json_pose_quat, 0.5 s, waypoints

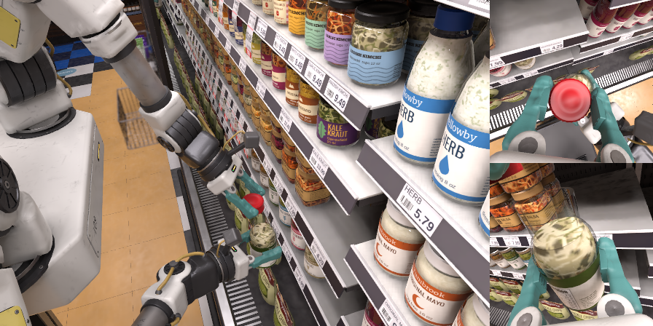R 425 -66 69, 93 32 -17, 32 -95 0, 54. L 416 -42 167, 54 -34 -77, -53 -85 0, 41. Camera 296 -539 649, 17 78 -61, 96 -28 -8
{"right": {"position": [0.425, -0.066, 0.069], "rotation": [0.106, -0.756, -0.124, -0.634], "gripper": 0.054}, "left": {"position": [0.416, -0.042, 0.167], "rotation": [0.093, 0.904, -0.259, 0.328], "gripper": 0.041}}

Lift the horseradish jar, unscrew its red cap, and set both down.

{"right": {"position": [0.542, -0.115, 0.068], "rotation": [0.053, -0.764, -0.061, -0.640], "gripper": 0.044}, "left": {"position": [0.485, 0.012, 0.066], "rotation": [0.065, 0.923, -0.181, 0.333], "gripper": 0.031}}
